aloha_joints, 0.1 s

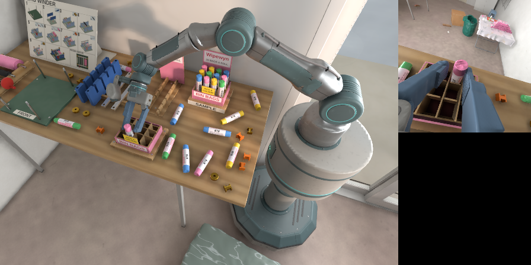R joints -4 60 67 61 66 60, 728 244 97, 1 80 -60, 100 0 1, 34. Torso joints 124. Base. Camera 293 681 827, 18 -56 -80, -94 -34 2
[-0.064, 1.041, 1.171, 1.067, 1.152, 1.043, 0.38, 0.124, 0.000, 0.000, 0.000]

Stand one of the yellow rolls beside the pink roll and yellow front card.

[-0.054, 1.032, 1.168, 1.058, 1.165, 1.051, 0.39, 0.124, 0.000, 0.000, 0.000]
